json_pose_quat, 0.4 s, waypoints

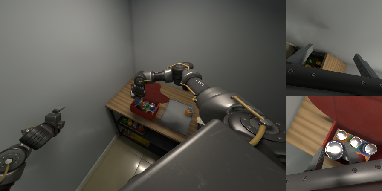R 642 -299 192, 45 -17 -88, -36 -93 0, 52. L 648 214 291, 82 -14 -55, 43 -46 77, 110. Base. Head -31 46. Camera 120 -41 814, 59 -36 -72, -51 -86 0
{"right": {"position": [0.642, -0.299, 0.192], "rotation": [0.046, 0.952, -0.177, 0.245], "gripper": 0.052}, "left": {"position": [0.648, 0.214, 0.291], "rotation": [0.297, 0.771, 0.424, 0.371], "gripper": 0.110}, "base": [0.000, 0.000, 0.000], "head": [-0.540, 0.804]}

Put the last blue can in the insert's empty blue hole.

{"right": {"position": [0.649, -0.294, 0.154], "rotation": [0.045, 0.952, -0.177, 0.247], "gripper": 0.046}, "left": {"position": [0.647, 0.213, 0.291], "rotation": [0.293, 0.772, 0.420, 0.377]}, "head": [-0.538, 0.804]}
